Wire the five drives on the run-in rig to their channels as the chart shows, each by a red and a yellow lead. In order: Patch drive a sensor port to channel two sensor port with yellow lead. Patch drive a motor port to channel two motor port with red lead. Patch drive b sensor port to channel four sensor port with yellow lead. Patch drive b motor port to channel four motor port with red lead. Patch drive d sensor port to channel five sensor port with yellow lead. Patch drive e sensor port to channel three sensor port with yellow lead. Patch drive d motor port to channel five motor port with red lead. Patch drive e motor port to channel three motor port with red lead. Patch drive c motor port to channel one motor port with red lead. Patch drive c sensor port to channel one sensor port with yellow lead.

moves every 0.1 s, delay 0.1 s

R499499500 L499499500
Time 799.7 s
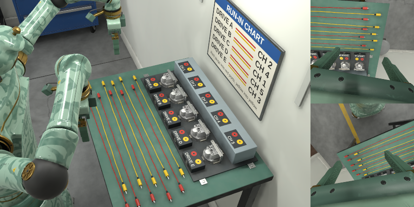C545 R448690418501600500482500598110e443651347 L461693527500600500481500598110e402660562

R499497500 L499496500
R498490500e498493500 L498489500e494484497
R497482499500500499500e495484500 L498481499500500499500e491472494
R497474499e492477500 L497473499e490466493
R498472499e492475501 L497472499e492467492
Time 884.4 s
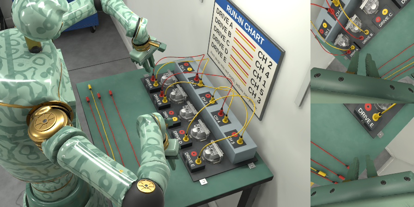C545 R512735408528596494595472488018e496661342 L491711512516597519434525429018e443661561

R483507490478486507500 L451526514514512519500
R483510491478486506500 L453535513514512519500
R482512491478486506500 L455541513513511519500
R482512491479487507500 L456543513513511518500
R482511491479487507500 L456542512512511518500
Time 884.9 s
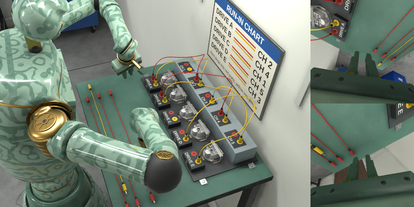C545 R503740403522590464597485521018e507658360 L467729518491591540415514449018e444664561

R484510491480488506500 L459539511512511517500
R487508494483490505500 L466533509510509514500e508523491
R491505496488493503500 L475524507507506510500
R495503498493495502500 L485513504504503506500
hold
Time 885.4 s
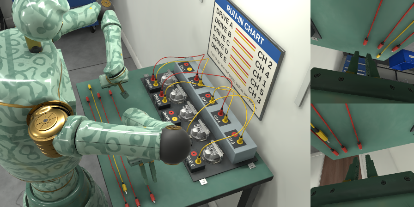C545 R498744400524580445592499538018e511659376 L452744522479581555407501463018e447672557

hold
L500500499500500500500
hold
R500500500
Re499499501 L500500500e498501500
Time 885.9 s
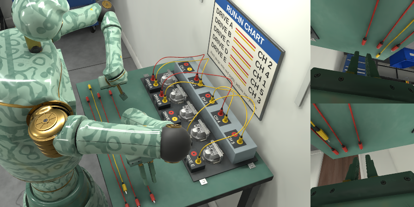C545 R498744400524580445592500539018e512659377 L451745522478580556407500463018e448673556

Re498498502 L500501500e495500499
R499500500e497497502 Le494499498
Re496497501 Le493499497
Re496497501 L499500499e492499497
Re495496500 Le491498497
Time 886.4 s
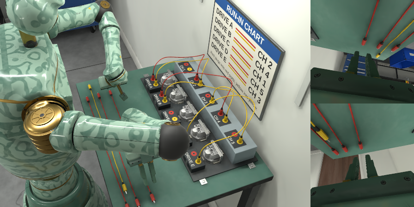C545 R498744400524580444592500539018e510658378 L451745523478580556407500463018e445673555

Re495497500 Le491498497
Re496497500 L500499500e492497497
R499499500e497497500 Le494498498
L500499500
hold
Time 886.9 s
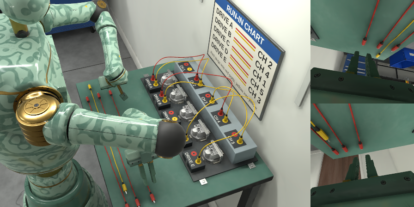C545 R497744400524580444592500539018e508656378 L451745523478580556407500463018e442672554

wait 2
R500499500
hold
R500501499 L500501500
R501505496500501500500 L499505502
R502511493500502500500e496514489 L497510505
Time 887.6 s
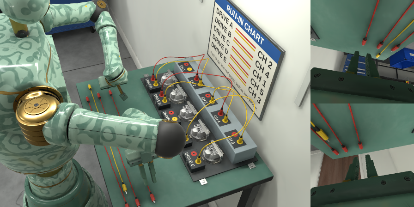C545 R498744400524580445592500539018e508656378 L451745523478580556407500463018e442672554

R503517490500502500500e494522482 L496516507
R504520489500502500500e492526480 L496519508
R503519491e492524484 L497518507
R502515494500501499500 L498515504
R500513497 L498513501499500500500
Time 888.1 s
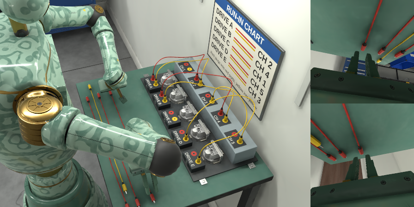C545 R499753396522580443593500536018e505666371 L450753526478580556407500463018e437678555

R500511500501500500500 L499511500
R500509501 L500509500
R500507500 L500507500
R499504500 L500504500
R500502500
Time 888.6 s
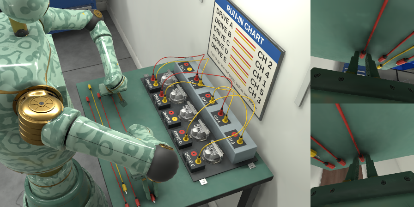C545 R500759395521580444593500536018e504671370 L449759527478580556407500463018e435683554

L500500500
hold
hold
R500500500500500500482 L500500500500500500482
hold
hold
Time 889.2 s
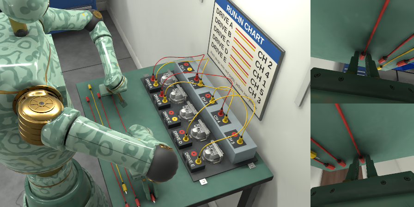C545 R500759395522580444593500536017e504671370 L449759527478580556407500463011e435683554

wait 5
L500500499
hold
hold
R501496500 L501495498
R502490502501501500500 L502490497499500499500
R505479504504502499500 L505484495498499497500
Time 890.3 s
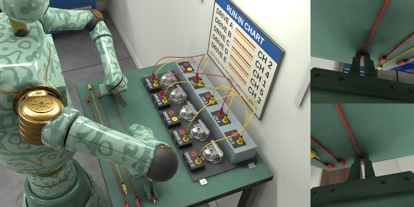C545 R500757395521580444594500535011e504670370 L450757526478580555407500464011e436682555

R508470506507505497500 L508480492496496494500
R513461509512508496500 L512477488492493490500
R517454511516511495500 L515477485489491487500
R519452513519513494500 L517477482487490485500
R520452515521514493500 L519478480486489483500
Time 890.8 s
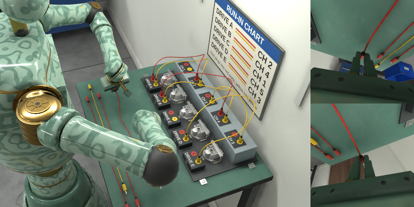C545 R506739400520589459597488522011e503659360 L456747520487589543412510453011e435676558

R523455517522514493500 L522479478486489482500
R526457519522514493500 L525480476486489482500
R529460521522514493500 L527481473485489483500
R530463522522514492500 L528481472485489483500
R531464522522515492500 L529481471485489482500
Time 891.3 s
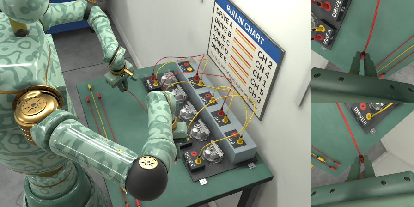C545 R521715411526596493595473485011e495648344 L470736507514598517431521431011e431674561

R532465523522514492500 L530482471485488482500
R533472524523514493500 L531486469486488482500
R534480525523514493500 L533490468486489482500e504520488
R537490527522514492500 L536497465485489482500
R539498530522514492500 L538502464485489482500
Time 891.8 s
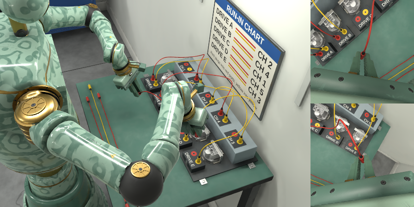C545 R537702422538590520585474454011e494648342 L486729492540592500452521415011e433679558

R540505531522514492500 L539505462485488481500
R539509529522514492500 L538507463486489481500
R535515526521512493500 L534508466487490483500
R530522522518511493500e507523515 L529509471489491485500
R523530518514509494500e505524514 L522510478491493488500
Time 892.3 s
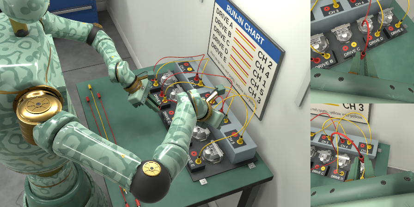C545 R556707437555573540568488428011e498656348 L505733474566574491475510404011e436693545

R517537514511507496500 L517512483493495490500
R512538510509506497500 L512512487494496492500
R510537508508505497500 L509511489495496494500
R507529506506503497500 L507508492497497496500
R503519504503502498500 L504506494498498497500
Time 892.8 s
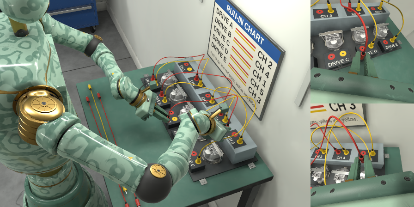C545 R565724443565562545558498419011e499669356 L514738467578562490485502401011e436701536

R500510502
hold
hold
L500500500
hold
R500500500501500500500 L501500500
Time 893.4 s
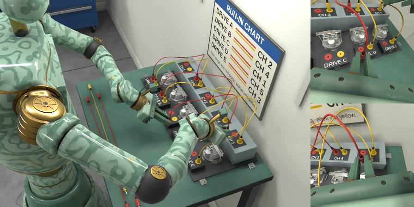C545 R566728444566560545557499418011e499673357 L514739466579561490487501401011e436703534

R504502503 L505501500
R510504506 L511503499
R516506511 L519506498500500499500
R520508514501500499500 L523508497
R519509513 L522510497
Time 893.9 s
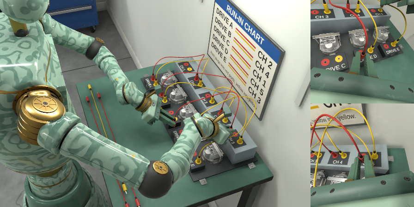C545 R571730448566560546557499418011e500674361 L521741466579560490487501401011e438702532

R514510510 L518509497500501499500
R508508506500500499500 L511508498
R504508503 L504508500
R501507501 L500508500
R500507500 L500507500
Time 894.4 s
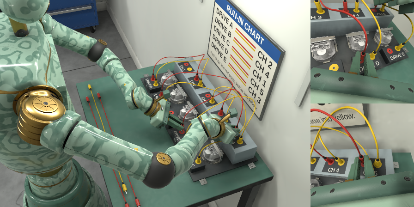C545 R576735452567559546557499418011e502677370 L527746465580559489486501401011e441701528

R500507499 L500507499
R500508500 L500507499
R500511500 L500511500
R500514500 L500513500
R500515500 L500514500
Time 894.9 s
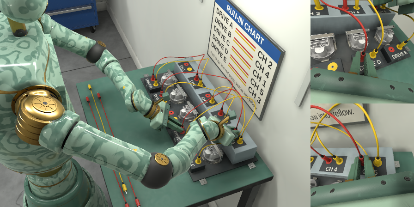C545 R576738452568557547557499418011e501680371 L527749465581558489486501401011e440702526

R500516500 L501515500
R500513500
hold
R500513500499500503500 L500512500500500503500
hold
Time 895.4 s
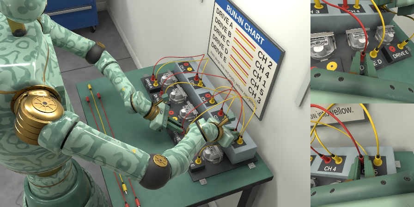C545 R576738452568556547557499418011e500681371 L527750465582557489486501401011e440703526

hold
R500506500 L501505500
R500500500 L501499500
R500498500 L500498500
hold
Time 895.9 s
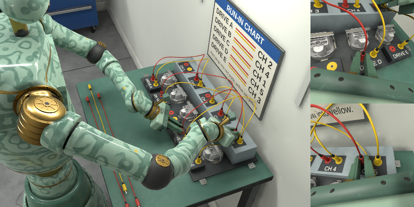C545 R576738452567558546557500418011e501680370 L527750465580559489486501401011e440703527

hold
R500498500500500500510 L500498500500500500510
R500498500500500500507 L500498500500500500507
L499499500
hold
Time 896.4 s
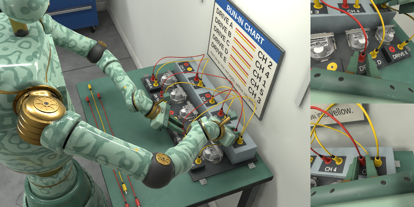C545 R576738452566559546557500418018e501679371 L527749465580559489486501401018e441702527

R499500499
R496498498 L496497501
R493494496 L492494501
R488488493 L486490502
R485482489499499501500 L482486503501501501500
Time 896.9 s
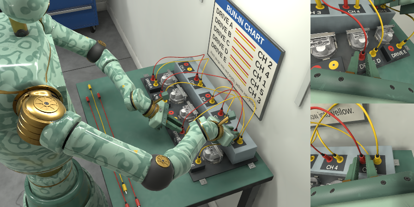C545 R574736450566559546557500418018e501678367 L524747465580559489486501401018e439702529

R482472487495496502500 L478483504503503504500
R481463486491494503500 L477480504506505507500
R480455485487492504500 L476479504509507510500
R479452484484490505500 L475480506511508513500
R474458483482488506500 L471484510512509515500
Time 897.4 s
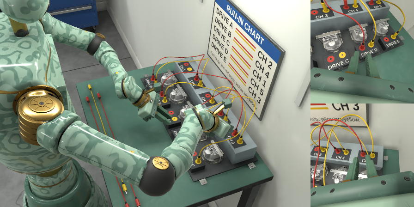C545 R564716442559569542566489426018e501660356 L512737467570571490476509403018e440697536

R468469481481487507500 L468488515512510515500
R462484478480487508500 L464494521513510516500
R458495475479487508500 L461500526514511517500
R455500474478486508500 L459503529515511518500
R454502473478486507500 L459503530515511518500
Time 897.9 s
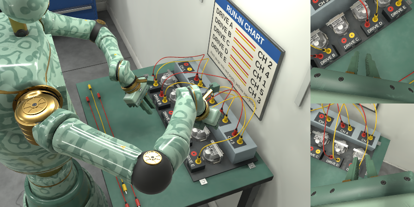C545 R547708432543586528581477446018e499649350 L495734477548587496457520412018e441689544

R454503473478486507500 L459502530514511518500
R455502472477487508500 L459502531514511518500
R455502472477487508500 L459502532515510518500
R456504473478487508500 L459503532515510518500
R457512473478487508500e503491507 L460504530515511518500e500486508
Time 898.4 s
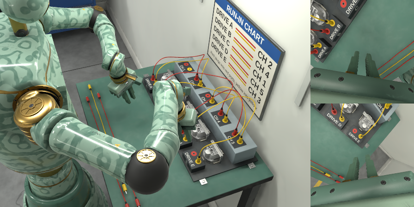C545 R524709417529596501594472479018e496644347 L474735492520597512435523428018e439678553

R457522474478487508500e507495512 L461506529515511518500
R459532476478487507500 L464509527514510518500
R460540477478486507500 L465510526514510518500
R462543478478486507500 L465511526514510517500
R462542479479487507500 L466510525514511517500
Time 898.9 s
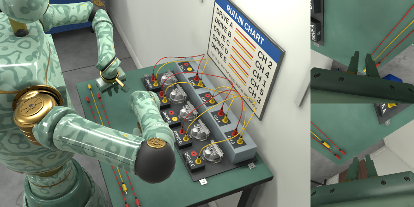C545 R503724405521593470598482511018e500644354 L455739506495594534416515447018e439673556

R464540479480488507500 L467510524514510517500
R467537481481489506500e511534535 L470509522513509515500
R474528485485491505500e506532526 L477507518510507512500
R482519490491494504500e501526514 L485504512507505508500
R491508496496497502500e499514505 L493501506504502504500
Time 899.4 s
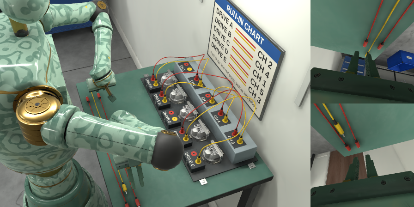C545 R487742395521581445594499534018e507659371 L440744517480582554407501463018e442672554

hold
L499500500
R500500500
hold
hold
hold
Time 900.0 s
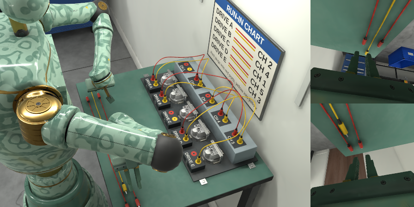C545 R485744395521580444594500535018e506662372 L439744518478580556407500464018e442672553

R500500500
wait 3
R500505497 L499505502
R501510495 L497511505
R502517492500500499500e494517489 L496517508
R503520492e491523485 L496520509
R502519493e492520488 L496520506
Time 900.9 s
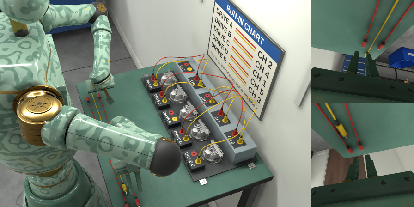C545 R486749392521580444594500535018e504669368 L438749520478580556407500464018e438677555

R501516495e494514494 L497517504
R500513498500500500500e496510498 L499513502
R500511499 L500511501
R500510500 L499510500
R500509500 L500508499
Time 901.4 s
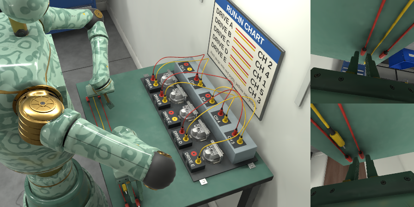C545 R487756391521580444594500535018e502673367 L437757522478580556407500464018e435682555

R500505500 L500505499
hold
R499500500
R499500500500500500482 L500501500500500500482
hold
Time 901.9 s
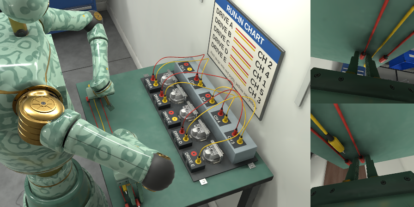C545 R487759390521580444594500535018e502675367 L437759522478580556407500464018e435684554

hold
hold
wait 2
R500496501 L501496500e498500502
R501491502 L503490500499500499500
R504484503503502499500 L508480499498498497500
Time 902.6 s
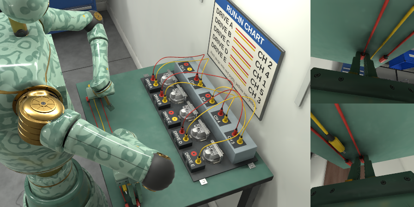C545 R487758391521580444594500535011e502675367 L437759522478580556407500464011e434684554

R506479505507505497500 L514470498496496494500
R508477507513508496500 L521461496493493490500
R511477509517511494500 L526454495490490486500
R515477511520513493500 L530451495488488483500
R517478513521514493500 L533451495487487482500
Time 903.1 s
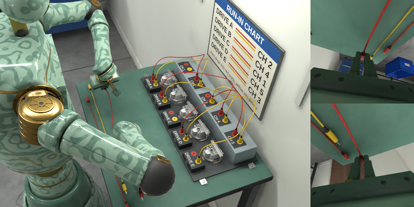C545 R491747394520589459597488521011e499665354 L447739520488589544413511453011e432668563

R519479515522514493500 L538455494487486481500
R520480517522514492500 L542458493487486481500
R521481518522514492500 L546461492487487481500e493490506
R522481519523514492500 L548463491487487481500e496495504
R522481519523514493500 L549464491487487480500
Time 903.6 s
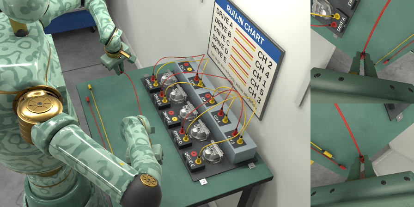C545 R500737402525596486596474491011e492660341 L466719517509597524431523431011e428660568

R522482519523514493500 L551466491487487480500
R521486520522514492500 L553472491487487480500
R520491520522514492500 L556480490486487480500
R520498521523514492500 L561491489486487480500
R520504522523514493500 L564500488486487480500
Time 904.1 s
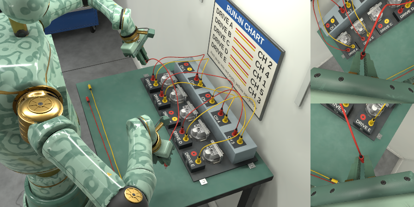C545 R513729413539590520584473453011e485660333 L497703512542591506462524411011e432663565

R520507522522514493500 L565506488487487480500
R520508522522514493500 L563509488487487480500
R517508520520513493500 L556515490488488482500
R513510516517511494500 L547521491490490484500
R509511512514508495500 L535530493492492487500
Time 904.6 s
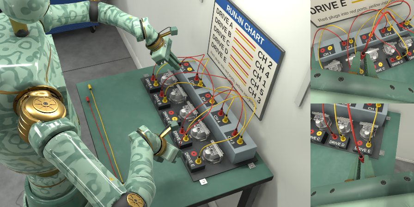C545 R522732423555574538568486428011e485667335 L526707508565576501487512402011e438674556

R507512509511507496500 L527537494494493489500
R505511508509506497500 L520538495495495491500
R505511506507505498500 L516536496496496493500
R504508504505503498500 L511528497497497495500
R502505503503502498500 L506519498498498497500
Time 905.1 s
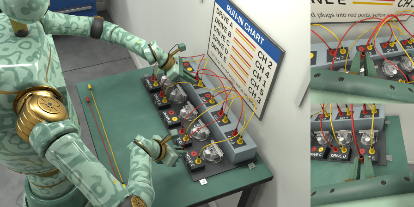C545 R527738429565562544558498418011e485676338 L542725505578562502501502400011e440689545

R500502501502501499500 L502509498
L500504499
hold
hold
hold
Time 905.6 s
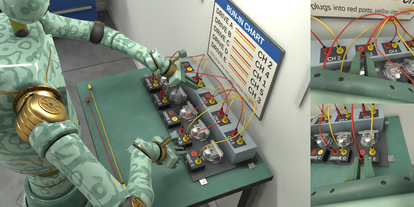C545 R527739429566560545557499418011e485677338 L543729505579561502502501400011e440690544

hold
R504501504 L505501500
R510503508 L511503501500499499500
R516506512 L519505501
R519507514 L524507501
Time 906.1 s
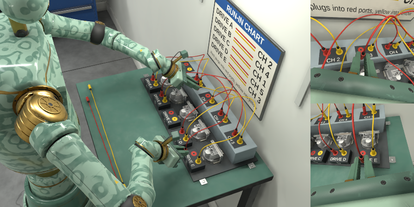C545 R529740431566560545557499418011e486677340 L545729505580561502502501400011e441690543

R518507514 L523508501500500499500
R515508512501499499500 L518508501
R509508507 L510508500
R504508503e503502506 L505508500
R501507500 L501507499
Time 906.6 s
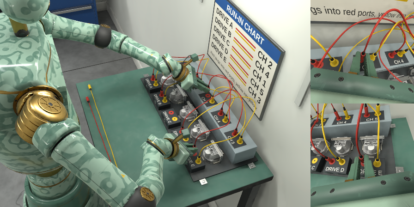C545 R537744437566559546558499418011e490681347 L555734506580560503503501400011e447689535

R500507500 L500507500
R499507500 L499507500
R499507500 L499507500
R500510500 L499510500
R500513500 L500513500
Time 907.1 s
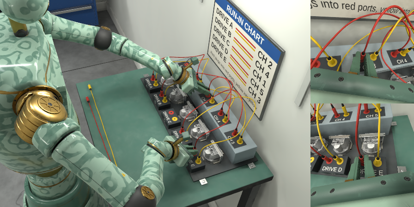C545 R537748437567558546558499418011e490682349 L556737506581559503502501400011e447690533

R500514500 L500514500
R500515500 L500515500
hold
hold
hold
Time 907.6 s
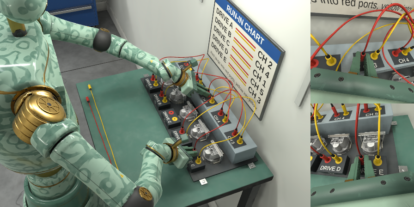C545 R537749437568557547557499418011e490684349 L556739506582557503503501400011e447691532

hold
hold
hold
hold
R500505500 L500504501
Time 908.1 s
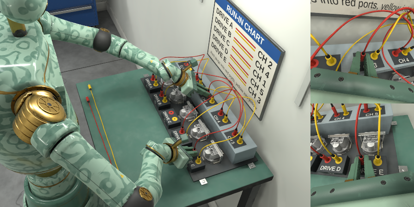C545 R537749437568557547557499418011e490684349 L556739506582558503503501400011e447691532

R500499500 L499499501
R500498500 L499498501
hold
hold
hold
